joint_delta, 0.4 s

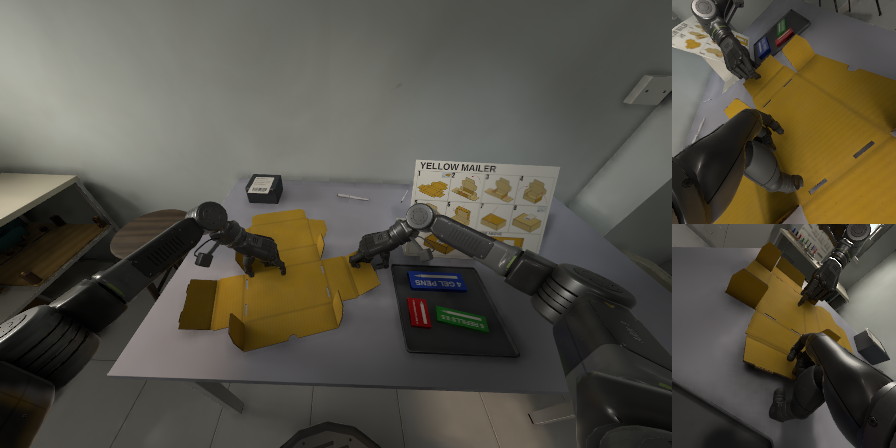R joints 60 53 -62 85 107 -62 -63, 506 -233 14, 2 10 -100, 19 98 10, 29, tips 16 16 107, 16 78 108, 7 44 74, -10 40 66, -22 39 59. L joints 73 22 -69 64 99 -74 -67, 551 57 25, 0 0 -100, 17 99 0, 49, tips 15 -3 125, 15 -91 125, 6 -44 74, -10 -40 66, -21 -39 59. Torso joints 219. Base. Head -15 36. Camera 136 -23 562, 71 -20 -67, -25 -97 3

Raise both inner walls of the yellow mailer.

R494497494526483520529499t500500500i500500500m500500500r500500500l500500500 L484484500462496506464499t500500500m500500500r500500500l500500500 B500500500
